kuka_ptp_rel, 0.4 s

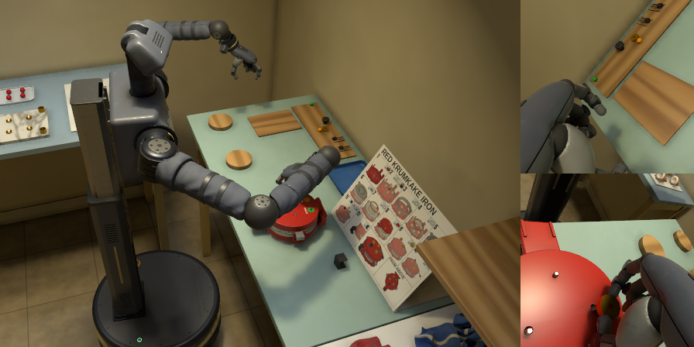R joints 81 44 -82 85 120 -93 -94, 484 -191 94, 1 0 -100, -71 71 0, 12, tips 17 28 106, 18 65 107, 6 45 63, -10 43 56, -22 42 50. L joints 117 94 -105 120 83 -65 18, 451 402 184, 0 0 -100, -98 18 0, 42, tips 15 -7 118, 15 -86 120, 7 -43 74, -10 -40 66, -21 -39 59. Torso joints 686. Base. Camera 67 -1402 1295, 19 73 -66, 98 -22 4

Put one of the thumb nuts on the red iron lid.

R: PTP_REL {A1 -0.03, A2 0.20, A3 -0.05, A4 0.85, A5 -0.16, A6 -1.33, A7 -1.25}
R: GRIP(0.0)
L: GRIP(42.3)
